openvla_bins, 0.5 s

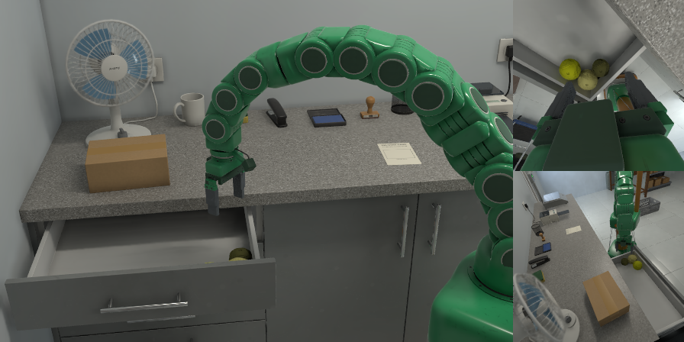R -75 75 1546, 2 89 45, 58 -38 72, 94. Camera 1716, -3 -89 -45

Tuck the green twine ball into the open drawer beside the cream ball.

done
